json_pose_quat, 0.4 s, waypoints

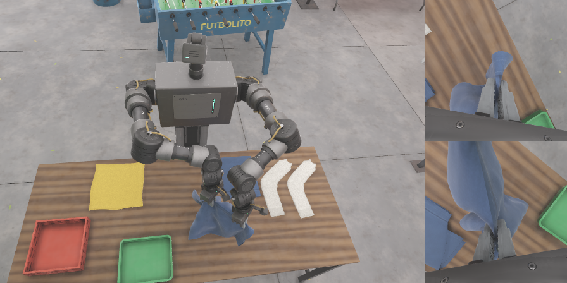R 528 38 1100, 18 7 -98, 73 -67 9, 7. L 637 158 1104, 24 13 -96, 74 -66 9, 7. Base. Camera 978 -104 2239, -56 13 -82, 12 99 8
{"right": {"position": [0.528, 0.038, 1.100], "rotation": [0.004, 0.909, 0.404, 0.098], "gripper": 0.007}, "left": {"position": [0.637, 0.158, 1.104], "rotation": [0.011, -0.902, -0.409, -0.139], "gripper": 0.007}, "base": [0.000, 0.000, 0.000]}

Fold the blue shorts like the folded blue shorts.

{"right": {"position": [0.529, 0.038, 1.162], "rotation": [0.000, 0.889, 0.448, 0.098], "gripper": 0.005}, "left": {"position": [0.627, 0.168, 1.163], "rotation": [0.021, -0.882, -0.449, -0.139], "gripper": 0.008}}
